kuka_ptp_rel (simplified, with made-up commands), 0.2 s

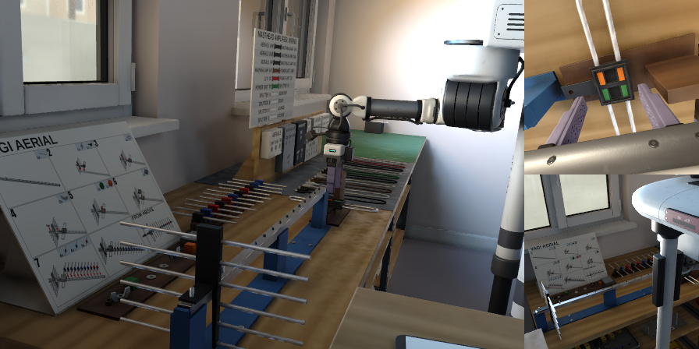R joints 103 83 -94 113 -97 90 11, 554 -325 88, -1 1 -100, -1 -100 -1, 68. Torso joints 605. Base. Camera 282 1065 410, 32 -92 -21, -94 -34 6

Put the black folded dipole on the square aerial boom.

PTP_REL {A1 -0.10, A2 -0.81, A3 -1.32, A4 -0.85, A5 -1.24, A6 -1.02, A7 -0.56}
